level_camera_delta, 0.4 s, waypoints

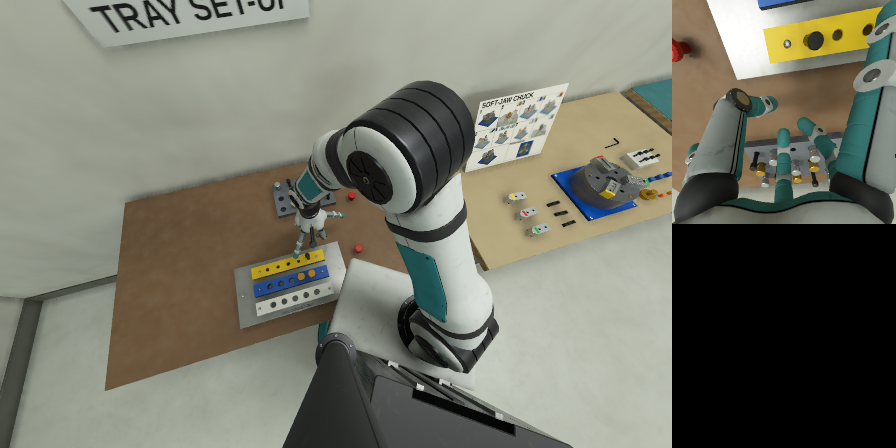R -82 767 321, 0 100 -1, -69 0 72, 35, tips 0 -26 146, 113 -37 129, 15 21 147, -15 20 147, -112 -36 129. Base. Head 18 66. Camera 875, 0 91 41, 100 0 0

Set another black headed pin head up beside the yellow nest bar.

R538503644500530500501t500500500i500500500m500500500r500499500l500500500 B500500500
